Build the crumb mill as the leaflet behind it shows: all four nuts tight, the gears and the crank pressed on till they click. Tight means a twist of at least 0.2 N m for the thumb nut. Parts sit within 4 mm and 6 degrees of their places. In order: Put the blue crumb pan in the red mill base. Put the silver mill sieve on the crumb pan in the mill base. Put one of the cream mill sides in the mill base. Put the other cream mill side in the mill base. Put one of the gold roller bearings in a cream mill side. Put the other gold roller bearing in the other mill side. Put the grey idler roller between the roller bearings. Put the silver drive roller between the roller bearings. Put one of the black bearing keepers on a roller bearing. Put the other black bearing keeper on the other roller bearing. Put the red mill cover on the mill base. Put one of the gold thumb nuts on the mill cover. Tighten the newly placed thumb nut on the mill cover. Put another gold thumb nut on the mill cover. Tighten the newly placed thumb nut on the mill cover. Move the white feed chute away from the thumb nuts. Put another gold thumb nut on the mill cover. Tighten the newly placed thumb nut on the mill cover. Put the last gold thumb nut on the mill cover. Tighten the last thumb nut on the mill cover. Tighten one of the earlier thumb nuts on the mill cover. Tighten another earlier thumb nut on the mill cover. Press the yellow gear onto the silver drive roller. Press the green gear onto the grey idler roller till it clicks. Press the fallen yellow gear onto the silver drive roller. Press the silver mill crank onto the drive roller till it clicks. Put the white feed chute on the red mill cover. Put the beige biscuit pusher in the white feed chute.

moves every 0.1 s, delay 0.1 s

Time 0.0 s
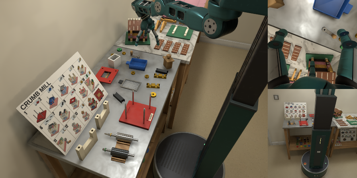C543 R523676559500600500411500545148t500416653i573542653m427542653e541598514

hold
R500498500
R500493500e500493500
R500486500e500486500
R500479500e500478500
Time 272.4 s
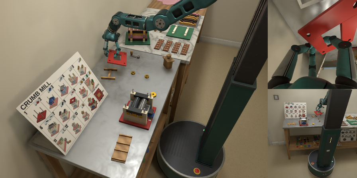C543 R459679521481592465554479418021t500495652i538522652m494503651e539611500

R502491497500501498500
R503482493500502498500
R505477485500503498500
R509476476500504497500
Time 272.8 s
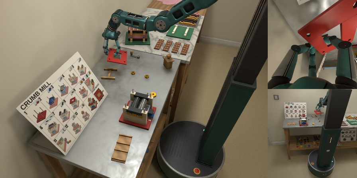C543 R461673517482592465551479417021t500495652i538522652m494503651e541614497

R513476466500504497500
R515478457499504497500
R517482452499504497500
R518485450499503497500
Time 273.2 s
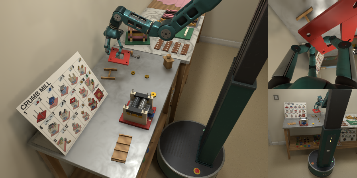C543 R467663500482593467545477413021t500495652i538522652m494503651e547622487

R518489449499503496500
R518491449499504496500
R518493448499504497500
R518494448499503497500
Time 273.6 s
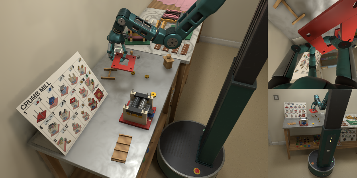C543 R475659478484593467539475411021t500495652i538522652m494503651e552627477

R519496448499503496500
R518497448499503496500
R518500448498503497500
R518501449498503497500
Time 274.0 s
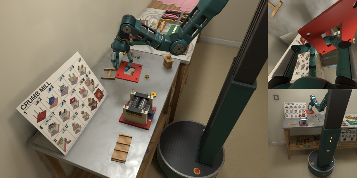C543 R483659456485593467533473410021t500495652i538522652m494503651e556629467

R518503451499504497500
R517505454499504497500
R515508460499503497500
R512509466499503497500
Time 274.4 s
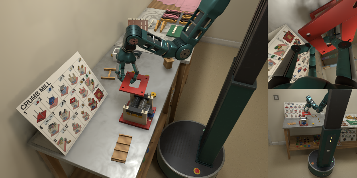C543 R491662434487594467526472408021t500495652i538522652m494503651e560630459

R510511472499503497500
R507512478498503497500
R505513487
R503512493499502498500
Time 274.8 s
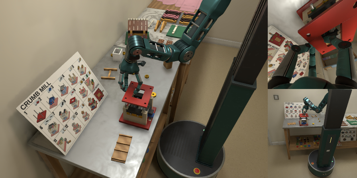C543 R494667426488593467522470407021t500495652i538522652m494503651e561630456

R502507498
R500501500
hold
hold
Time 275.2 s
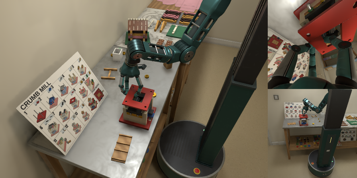C543 R494669425488594467520469407021t500495652i538522652m494503651e561630456

hold
R500500502499501499500
R500501503498502497500
R500502504498502497500
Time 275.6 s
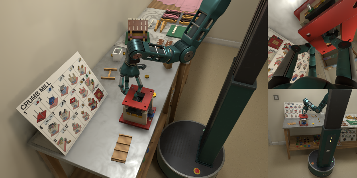C543 R494670426489593466519468407021t500495652i538522652m494503651e561630456

R499501503498501497500
R500500502499501498500
R500499501
R501501500
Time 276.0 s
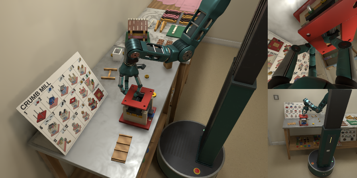C543 R494670427491593465516466407021t500495652i538522652m494503651e560629456

hold
R501501500
R500500501
hold
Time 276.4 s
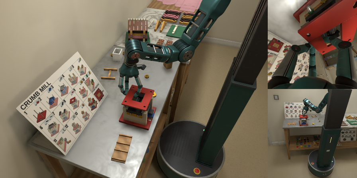C543 R494671426491593465516467407021t500495652i538522652m494503651e560630456

hold
hold
hold
R501500499501499499500
R501501499
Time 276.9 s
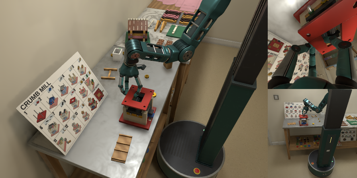C543 R494671426491594466517467407021t500495652i538522652m494503651e560629456

R500502500
R500503501
R501503501
hold
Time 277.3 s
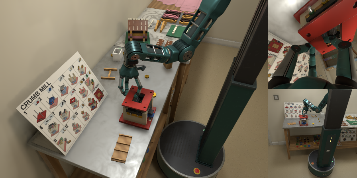C543 R494673426491594466517468407021t500495652i538522652m494503651e560630456

hold
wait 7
R501501501
R501504501
R501506501
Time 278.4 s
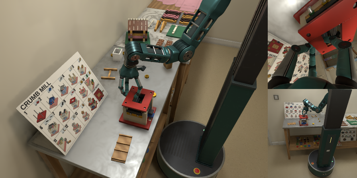C543 R494673426491594466517467407021t500495652i538522652m494503651e561630456

R500506501
R500506501
R501505501
R501503500
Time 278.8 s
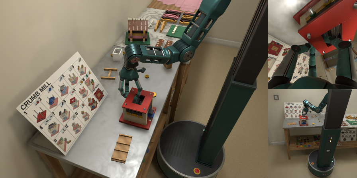C543 R494676426491594466517467407021t500495652i538522652m494503651e561630457

hold
hold
R501501501
hold
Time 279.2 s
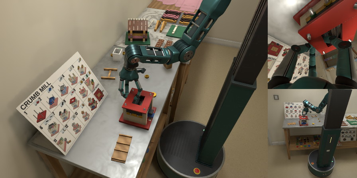C543 R494676426491593465517467407021t500495652i538522652m494503651e561630457

R502501501
hold
R502501500
R501501499
hold
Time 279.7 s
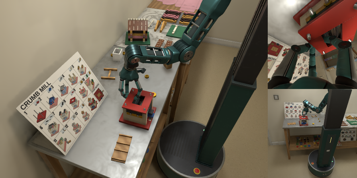C543 R494676426491593466517467407021t500495652i538522652m494503651e561630457

R500501500
hold
hold
R500501501
hold
R501501501
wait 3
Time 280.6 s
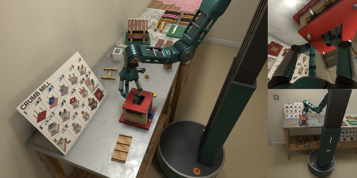C543 R494676426491593465517467407021t500495652i538522652m494503651e561630457

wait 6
R501502500
hold
hold
hold
R501501501
R502501502
hold
R502501501
R502501500
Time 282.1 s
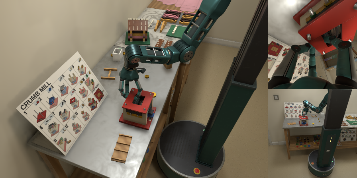C543 R494676426491593465517467407021t500495652i538522652m494503651e561630457

hold
R502501499
R501501499
hold
R500501499
R499501500
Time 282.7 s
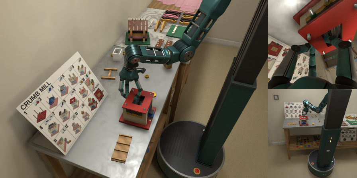C543 R494676426491594466517467407021t500495652i538522652m494503651e561630457

hold
R499501501
hold
R500501502
hold
R501501502
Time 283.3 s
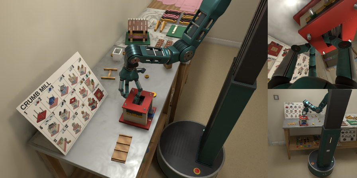C543 R494676426491593465517467407021t500495652i538522652m494503651e561630457

hold
R501501501
R501501500
hold
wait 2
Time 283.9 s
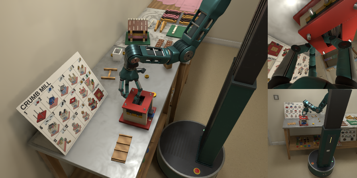C543 R494676426491593465517467407021t500495652i538522652m494503651e561630457

hold
hold
hold
R501502501
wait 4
R502501502
hold
R502501501
R502501500
hold
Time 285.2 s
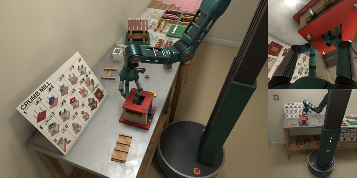C543 R494676426491593466517467407021t500495652i538522652m494503651e561630457

R502501499
R501501499
hold
R500501499
R499501500
hold
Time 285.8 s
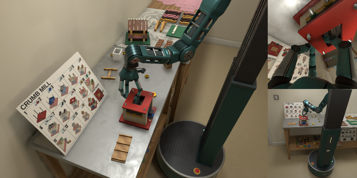C543 R494676426492594466517467407021t500495652i538522652m494503651e561630457

R499501501
hold
R500501502
hold
R501501502
hold
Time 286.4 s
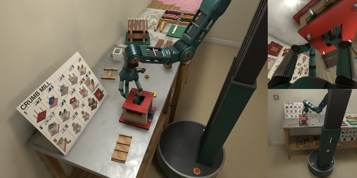C543 R494676426491593465517467407021t500495652i538522652m494503651e561630457

R501501501
R501501500
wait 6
R501502501
hold
hold
hold
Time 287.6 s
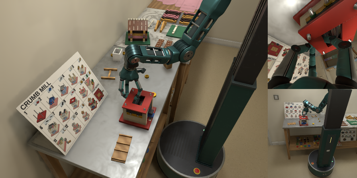C543 R494676426491593465517467407021t500495652i538522652m494503651e561630457

R501500500
R501498500
hold
hold
R500498500
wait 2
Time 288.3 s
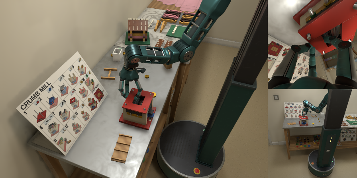C543 R494676426492594466517468407021t500495652i538522652m494503651e561630457

R499498500
hold
R500500500
hold
R500501500
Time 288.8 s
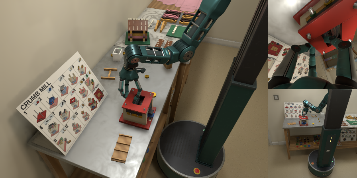C543 R494676426491594466517468407021t500495652i538522652m494503651e561630456

R500501500
R500501501
hold
hold
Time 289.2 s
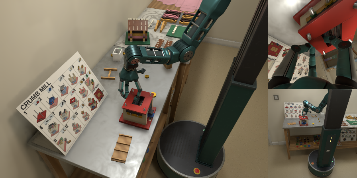C543 R494677426491594466517468407021t500495652i538522652m494503651e561630457

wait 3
R501501500
R501502500
R500502500
R500501500
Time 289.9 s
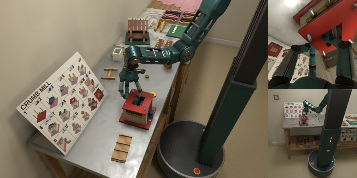C543 R494678426491594466517468407021t500495652i538522652m494503651e561630457

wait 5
R500500501t500518488i472484490m521488483
Rt500494498i484491496m499500496
Rt500468502i499499500m478513502
Rt500458501i504503500m465520502
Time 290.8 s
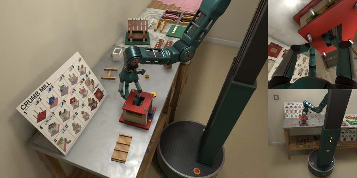C543 R494678426492594466517467407024t500491651i538522652m493504650e561630457

Rt500463500i506503500m464521502
Rt500483498i506503500m479512500
Ri502501500m492505499
hold
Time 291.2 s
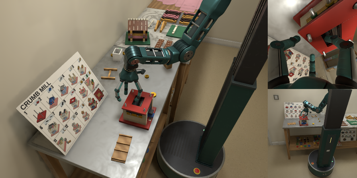C543 R494678427492593466517467407083t500450652i543525652m458524653e561630457

hold
hold
R501490500t500501500
R500480501t500503500i498499500m502499500
R497474507501499500500t500508500i493496500m507496500
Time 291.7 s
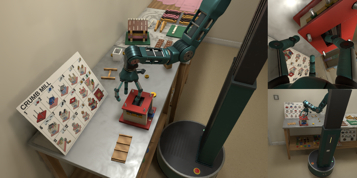C543 R494675427492593466517467407083t500451652i543525652m457525652e560630457

R494474516503497500500t500512500i490494500m510494500
R494482531504493497500t500512500i490494500m510494500
R496493544504491494500t500511500i490494500m510494500
R499502550502492494500t500510500i490494500m510494500
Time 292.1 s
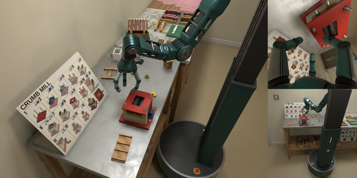C543 R492667436497595469523471407059t500464652i533519652m467519652e556628460

R503509551500493496500t500505499i493496498m507496498
R505516549500494498500t500501500i499499500m501500500
R506520547500497500500i499500500m500500501
R505522546502499502500t500509498i489494497m510494497
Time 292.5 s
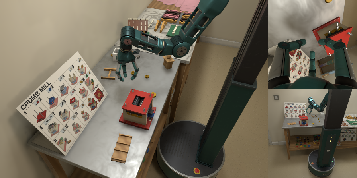C543 R493671458505595470530470410043t500470652i526515652m474515652e559631469

R505522546505501504500t500501500i499499500m501499500
R505521546507501504500t500504499i495497498m505497498
R505519546509501503500t500497502i504502502m497502502
R506518544510501502500
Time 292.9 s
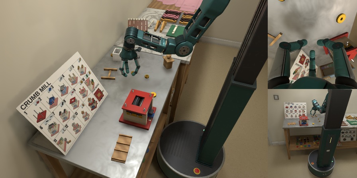C543 R495681479500597476531477408034t500474651i521512651m479512651e566634475

R507516541510501501500t500498501
R507514536509500501500
R507512531509499500500
R507511526508499500500
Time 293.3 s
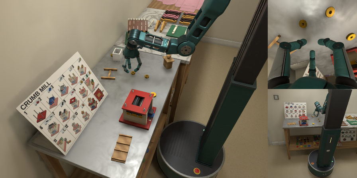C543 R498688496499599489531490405039t500472652i524514652m476514652e569635477

R505510521507500500500
R504510515505500499500
R503509510504500499500
R501505505
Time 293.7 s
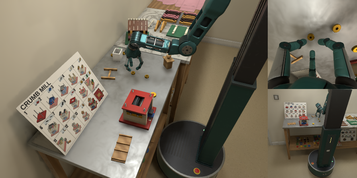C543 R500692505500600498532498405039t500472652i524514652m476514652e571636478

hold
R500500500
hold
hold
R500508500
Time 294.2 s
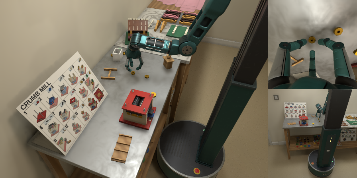C543 R500693506500600500531500405039t500472652i524514652m476514652e571636478

R500516499
R499519499
R499517499
R500514500
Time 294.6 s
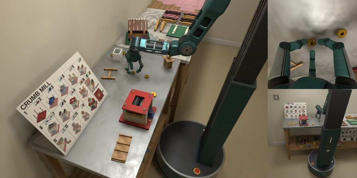C543 R500700505500600500531500405039t500472652i524514652m476514652e570635478

R500510500
R500505500
hold
R500500500
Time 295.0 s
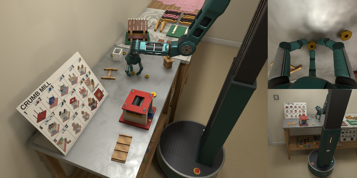C543 R500703505500600500531500405039t500472652i524514652m476514652e570635478

Rt500503500i498499500m502499500
Rt500505500i496498500m504497500
Rt500505500
Rt500505500i496497500m504497500
Rt500505500i496497500m504497500
Rt500505500i496497500m504497500
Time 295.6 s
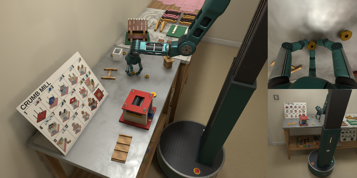C543 R500703506500600500531500405026t500479653i519511653m482511653e570635478

Rt500505500i496497500m505497500
Rt500502499i498499499m502499499
Rt500505498i494496497m506497497
Rt500508496i490494494m510494494
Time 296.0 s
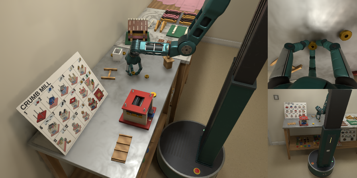C543 R500703505500600500531500405023t500481653i518510653m483510653e570635478

Rt500509496i488493494m511493494
hold
Ri489494495
R500498500
R500495500
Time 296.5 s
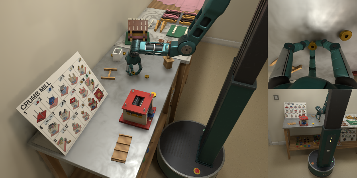C543 R500703505500600500531500405021t500481652i517510652m484509652e570635478

R500489500
R500482500501499500500
R500477500
R500475499500498500500
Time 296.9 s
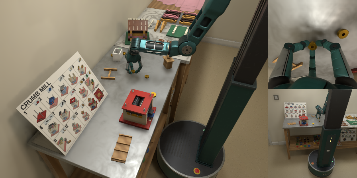C543 R500697506500600501532501405021t500481652i517510652m484509652e571636478

R500479497499494500500
R500485494500490500500
R501486487500487500500
R501484480500484500500
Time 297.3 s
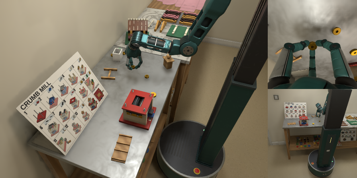C543 R500688502499600500545501411021t500481652i517510652m484509652e573637477

R501482474500482499500
R500482469500482499500
R500482465499482500500
R500483462499482500500
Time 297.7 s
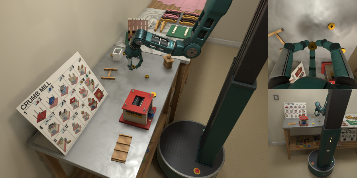C543 R500681491500600501565501424021t500481652i517510652m484509652e577637474

R500483461500482500500
R501483460500482500500
R501484459499482500500
R500486459499482499500
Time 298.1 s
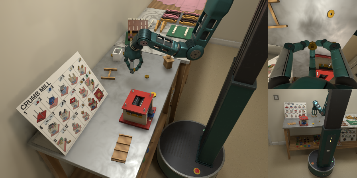C543 R501673472499600501585501447021t500481652i517510652m484509652e578638471

R500487459499481500500
R500487459499481500500
R501489460499482500500
R500490462499482500500
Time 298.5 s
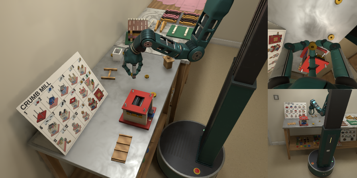C543 R501668456500600500595501470021t500481652i517510652m484509652e576637467

R500493465500482500500
R500495468500482500500
R501498473499484499500
R500500479499486499500
